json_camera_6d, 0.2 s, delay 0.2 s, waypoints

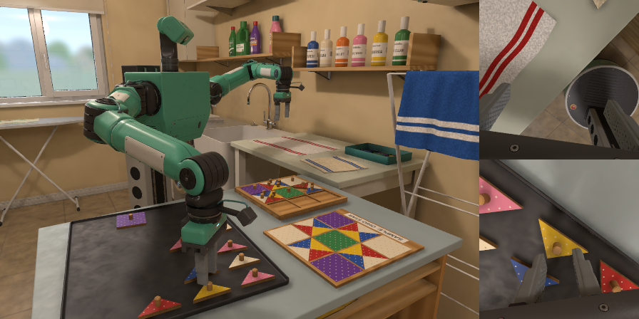R -65 226 643, 0 96 26, -32 25 -91, 31. L 214 -216 1611, 1 96 26, -50 23 -84, 110. Base. Camera 439, -1 -96 -26
{"right": {"position": [-0.065, 0.226, 0.643], "rotation": [0.948, 0.083, -0.307, -0.318, 0.251, -0.914], "gripper": 0.031}, "left": {"position": [0.214, -0.216, 1.611], "rotation": [0.869, 0.125, -0.479, -0.495, 0.232, -0.837], "gripper": 0.110}, "base": [0.000, 0.000, 0.000]}

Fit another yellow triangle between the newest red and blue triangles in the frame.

{"right": {"position": [-0.064, 0.226, 0.644], "rotation": [0.945, 0.091, -0.314, -0.327, 0.246, -0.912], "gripper": 0.031}, "left": {"position": [0.214, -0.216, 1.611], "rotation": [0.869, 0.124, -0.479, -0.495, 0.232, -0.837], "gripper": 0.110}, "base": [0.000, 0.000, 0.001]}
